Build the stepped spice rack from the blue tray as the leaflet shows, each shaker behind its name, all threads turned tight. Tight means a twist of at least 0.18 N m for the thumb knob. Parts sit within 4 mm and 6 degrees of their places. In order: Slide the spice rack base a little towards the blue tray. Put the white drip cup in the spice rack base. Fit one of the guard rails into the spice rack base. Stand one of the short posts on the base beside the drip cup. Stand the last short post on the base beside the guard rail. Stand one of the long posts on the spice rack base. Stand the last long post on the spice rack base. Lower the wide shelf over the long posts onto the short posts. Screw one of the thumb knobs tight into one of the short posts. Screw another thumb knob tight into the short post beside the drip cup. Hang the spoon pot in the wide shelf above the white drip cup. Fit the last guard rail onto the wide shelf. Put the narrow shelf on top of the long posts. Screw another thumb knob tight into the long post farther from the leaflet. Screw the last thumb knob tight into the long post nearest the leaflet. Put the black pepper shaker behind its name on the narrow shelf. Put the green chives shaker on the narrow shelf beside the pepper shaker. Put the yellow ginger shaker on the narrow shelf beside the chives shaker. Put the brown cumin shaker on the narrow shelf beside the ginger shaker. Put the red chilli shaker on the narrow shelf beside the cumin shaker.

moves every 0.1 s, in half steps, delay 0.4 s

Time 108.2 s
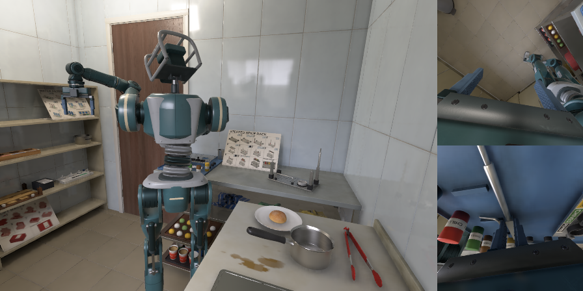C513 R452621632540586469533518593015e477546597 L326523520499600500598501520110e371489576

R500492500
R500482500
R506462499502502498500
R516446498505504497500e557462528
R535432495511508495500e582452535
R550428491515514492500e595448529
R562442488519518491500
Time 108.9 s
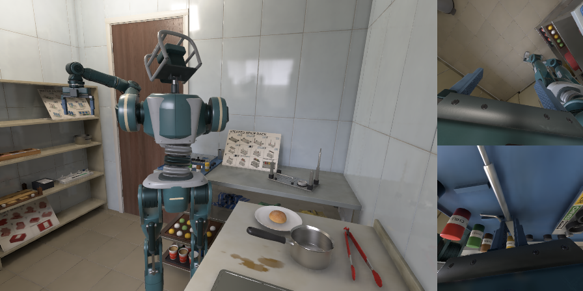C513 R452617632541586470534517593015e481544600 L326523521500600500598500520110e371489576

R573462486524518489500
R579480484526520487500
R581488485528522488500
R581492485528522490500
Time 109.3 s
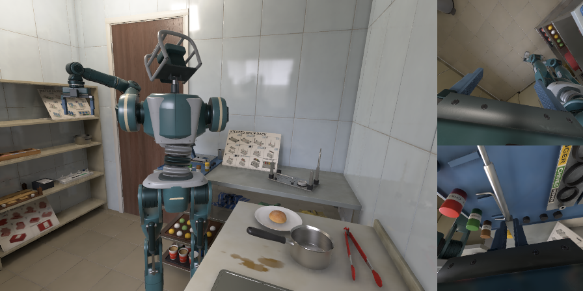C513 R462603630543587476542504591015e500533606 L326523520500600500598500520110e371489576

R581492485528522490500
R581492485529520492500e575480482
R581490485529520492500e574478478
R581492485529522494500e574482472
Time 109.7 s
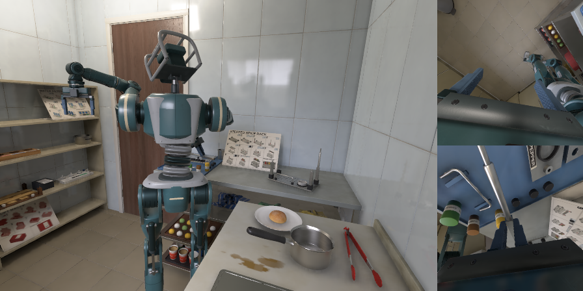C513 R479600627547588488555482581015e519529605 L326523521500600500598500520110e371489576

R581492487529522494500
R581492487531520496500
R581490485531520496500
R579490484531520496500
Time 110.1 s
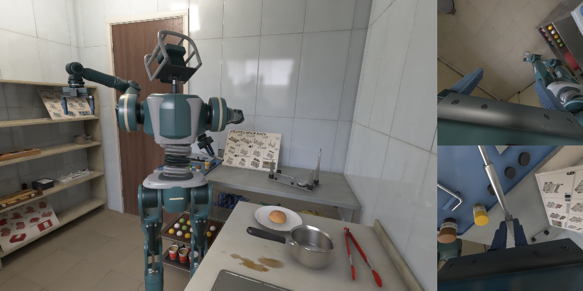C513 R496598624550586499566462565015e535525600 L326523520500600500598500520110e371489576

R579490484531520498500
R581492485532520500500
R581492485532518500500
R579490484532518500500
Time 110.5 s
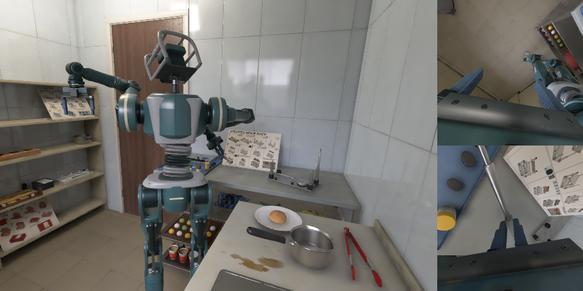C513 R516596620554583513574446541015e551524590 L326523520500600500598500520110e371489576

R579490484532518502500
R579490484532518504500
R581490485532518504500
R579490484532518504500
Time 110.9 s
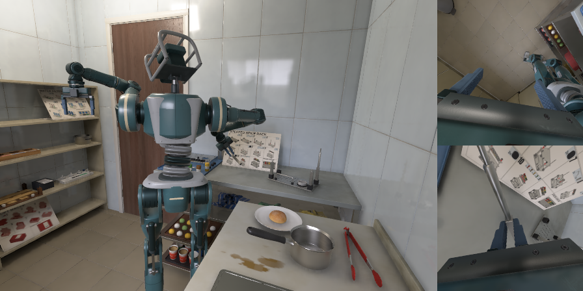C513 R531594617555580524578440519015e565523576 L326523520500600500598500520110e371489576

R579490484531518506500
R579490484533516507500
R579490484533516509500
R579490484533514509500e513492401 Le500500500
